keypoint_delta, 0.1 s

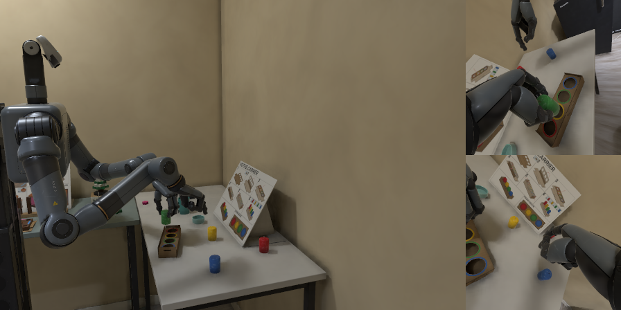R -151 445 1206, 0 100 0, 83 0 55, 0, tips 35 78 95, 30 110 120, 6 40 65, -13 38 59. L -275 490 1374, -1 100 0, -87 -1 50, 30, tips 17 -22 124, 26 -69 124, 6 -69 125, -14 -43 56. Base. Camera 622, 0 18 98, 100 1 0

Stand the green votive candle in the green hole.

R500500500t500500499i500500500m500501500r500500500 L513517464515501492489500505t501485497i500506498m500509497r500500500 B500500500
